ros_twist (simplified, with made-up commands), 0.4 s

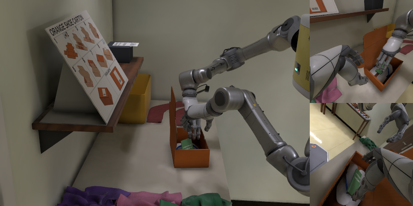R 507 -144 119, 1 3 -100, -6 100 3, 104, tips 8 -15 131, 25 117 133, 6 117 133, -11 117 129. L 511 38 222, -11 -47 -88, -94 33 -6, 48, tips 13 -19 134, 25 -83 135, 7 -83 135, -12 -83 132. Base. Camera 673 1338 803, 0 -94 -35, -100 -1 1

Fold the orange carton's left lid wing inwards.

right_twist: {linear: {x: 0.000, y: 0.000, z: 0.000}, angular: {x: 0.00, y: 0.00, z: 0.00}}
right_gripper: {position: 0.104}
right_thumb: {thumb_x: 0.000, thumb_y: 0.000, thumb_z: 0.000}
right_index: {index_x: 0.000, index_y: 0.000, index_z: 0.000}
right_middle: {middle_x: 0.000, middle_y: 0.000, middle_z: 0.000}
right_ring: {ring_x: 0.000, ring_y: 0.000, ring_z: 0.000}
left_twist: {linear: {x: 0.052, y: -0.019, z: 0.054}, angular: {x: -0.47, y: 0.14, z: 0.45}}
left_gripper: {position: 0.047}
left_thumb: {thumb_x: 0.000, thumb_y: 0.000, thumb_z: 0.000}
left_index: {index_x: 0.000, index_y: 0.000, index_z: 0.000}
left_middle: {middle_x: 0.000, middle_y: 0.000, middle_z: 0.000}
left_ring: {ring_x: 0.000, ring_y: 0.000, ring_z: 0.000}
cmd_vel: {linear: {x: 0.000, y: 0.000}, angular: {z: 0.000}}
